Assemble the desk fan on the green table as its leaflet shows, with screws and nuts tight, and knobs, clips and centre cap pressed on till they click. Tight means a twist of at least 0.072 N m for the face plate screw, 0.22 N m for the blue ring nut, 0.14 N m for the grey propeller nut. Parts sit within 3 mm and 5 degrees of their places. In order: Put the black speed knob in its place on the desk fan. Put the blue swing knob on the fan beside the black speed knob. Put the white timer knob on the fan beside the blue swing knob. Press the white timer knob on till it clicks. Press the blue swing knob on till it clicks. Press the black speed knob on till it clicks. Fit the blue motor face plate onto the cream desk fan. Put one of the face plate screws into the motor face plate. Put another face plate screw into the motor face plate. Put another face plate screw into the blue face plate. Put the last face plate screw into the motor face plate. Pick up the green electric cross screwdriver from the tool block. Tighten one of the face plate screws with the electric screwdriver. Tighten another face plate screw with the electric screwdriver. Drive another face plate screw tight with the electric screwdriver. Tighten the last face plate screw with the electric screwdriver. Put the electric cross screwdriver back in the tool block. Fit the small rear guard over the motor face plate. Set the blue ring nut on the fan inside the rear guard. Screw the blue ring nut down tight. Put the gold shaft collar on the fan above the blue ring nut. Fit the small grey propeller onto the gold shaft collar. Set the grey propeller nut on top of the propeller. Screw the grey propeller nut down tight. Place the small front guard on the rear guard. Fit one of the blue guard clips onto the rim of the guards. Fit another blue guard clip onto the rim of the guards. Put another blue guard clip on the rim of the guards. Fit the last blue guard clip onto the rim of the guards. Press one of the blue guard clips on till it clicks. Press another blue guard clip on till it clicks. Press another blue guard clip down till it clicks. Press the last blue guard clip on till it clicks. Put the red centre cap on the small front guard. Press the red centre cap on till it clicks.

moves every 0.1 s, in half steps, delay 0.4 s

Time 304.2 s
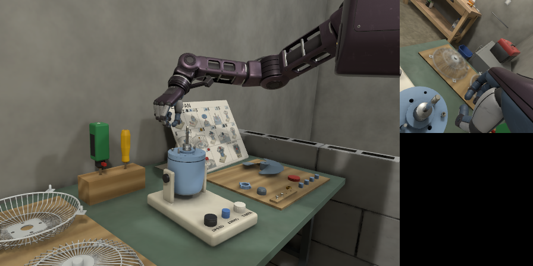C511 R487527433501600493446495416005t515527590i515553591m505536561r492534554l482533549e562488467

R601556513510536504500
R599572514510536504500
R599576512509534505500
R599578512509534505500
R601578513509534505500
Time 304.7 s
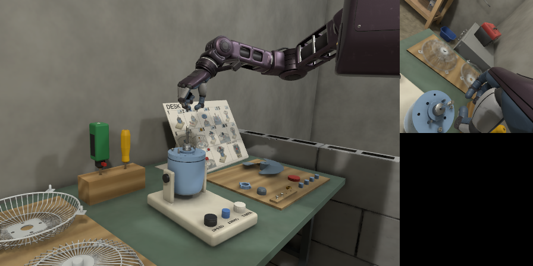C511 R505524437495600502423498436007t514525590i515553591m505536562r492533556l482533550e585486478

R599578514510534504500
R599578514510534504500
R598578517510534504500
R598578517510534504500
R598578517510534504500
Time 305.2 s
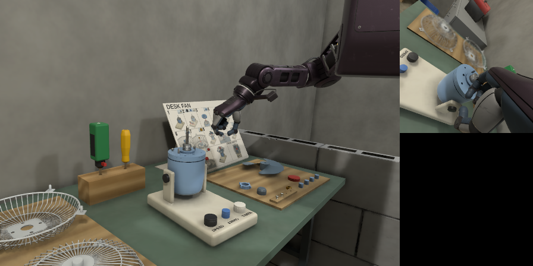C511 R529542441493599511408498460007t514525590i515553591m505536562r492533556l482533550e611489477

R598578515510534504500
R596578516510534504500
R593574515510532504500
R584568514509530505500
R572560511508526503500
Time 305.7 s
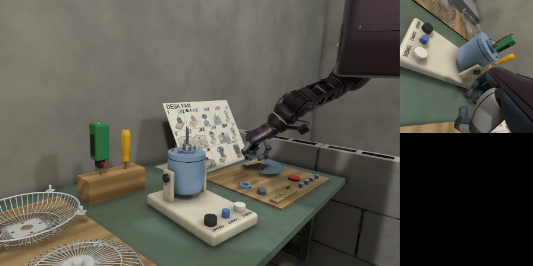C511 R552560445494598520401496487007t514525590i515553591m505536562r492533556l482533550e630490471

R549552507505518502500
R524544505
R507532501502504499500
hold
hold
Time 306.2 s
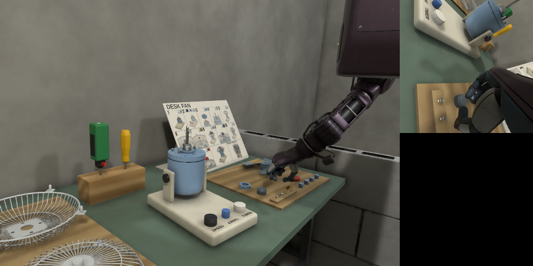C511 R571576448496596527401493508007t514525590i515553591m505536562r492533556l482533550e641493463

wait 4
R496500502
hold
hold
hold
R499510503
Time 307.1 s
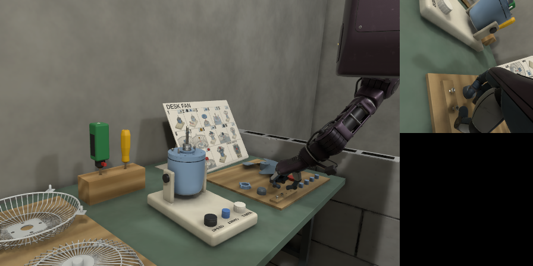C511 R572580449497596528401493510007t514525590i515553591m505536562r492533556l482533550e641495461

R499522507
R499528507
R497524503
R497514499
hold
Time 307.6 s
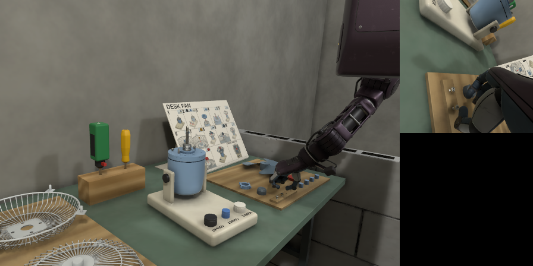C511 R572581450497596528401493510007t514525590i515553591m505536562r492533556l482533550e641496460

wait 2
Rt500505500i500496500
hold
Ri500496500
Ri500496500
R498502501t500501500i500496500
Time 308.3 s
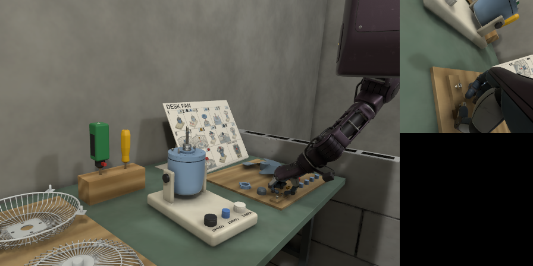C511 R572585450497596528401493510007t514525590i515553591m505536562r492533556l482533550e641498459

Rt500502500i500496500
Rt500498500i500500501
R499500498t500500499i500499499m500500499r500500499l500500499
Rm500500498r500500498l500500498
Rt500502500i500498499
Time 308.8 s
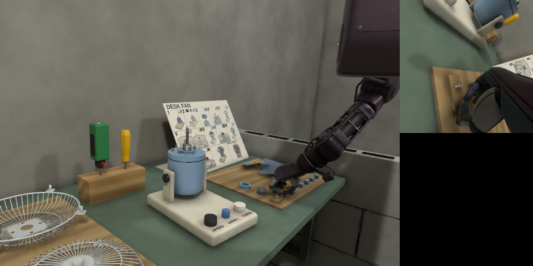C511 R572585450497596528401493510000t514530590i515548592m506536562r492533556l482533550e641498459

Rm500500498r500500498
Rr500501498l500500499
Rt501502499
Rm500500499
hold
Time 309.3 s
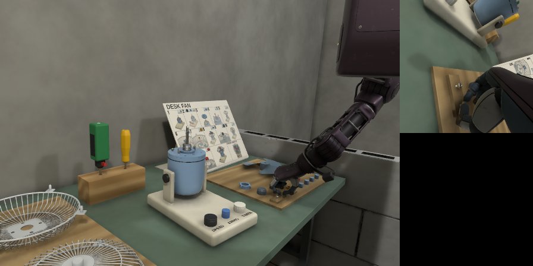C511 R572585450497596528401493510000t514530590i515547591m506536561r492533554l482533548e641498459

hold
hold
hold
hold
R497498499
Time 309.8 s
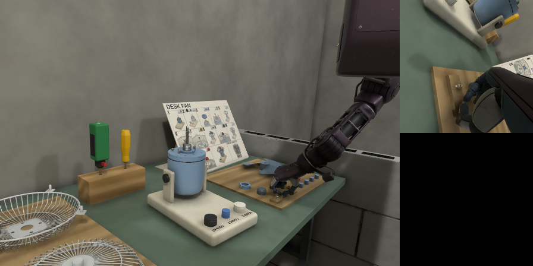C511 R572585450497596528401493510000t515530590i515547592m506536559r492534552l482533548e641498459

hold
R497496499
R500496500
hold
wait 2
R497500499e493498505
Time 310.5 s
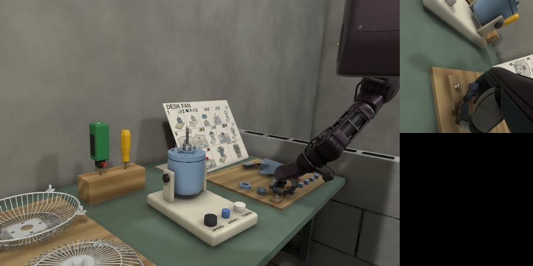C511 R572584450497596528401493510000t515530590i515547592m506536559r492534552l482533548e641498459

Re483492516
Re472488527
Re467486534
Re464488533
Re463488531
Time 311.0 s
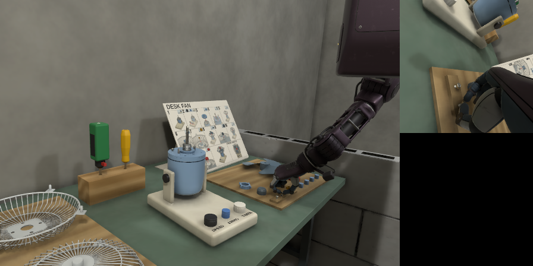C511 R572584450497596528401493510000t515530590i515547592m506536559r492534552l482533548e639497460

Re463488526
Re463490525
Re463488525
Re462490523
Re461490521
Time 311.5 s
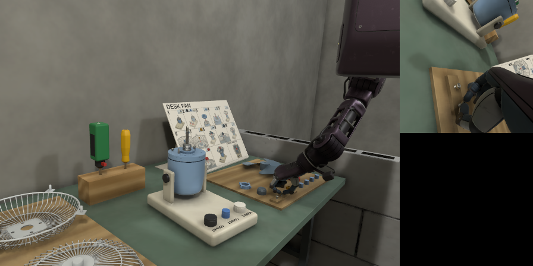C511 R572584450496596528401493510000t515530590i515547592m506536559r492534552l482533548e631495468

R499500498500500500500e458492520
Re456492519
Re453492518
Re456492514
hold
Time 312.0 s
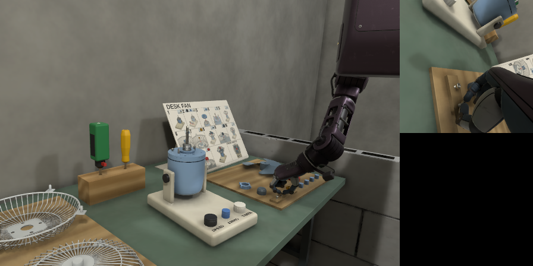C511 R572584450496596528401493510000t515530590i515547592m506536559r492534552l482533548e622492473

hold
hold
R499494498
R499486498
R497474499e523484503
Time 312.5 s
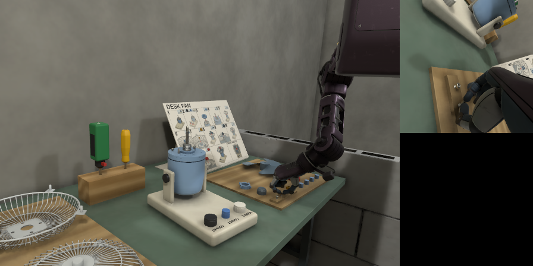C511 R572584450496596528401493510000t515530590i515547592m506536559r492534552l482533548e614491475

R494462496500498500500
R474444489500494500500
R448430481500490500500
R423426472500486500500
R412430466500482500500
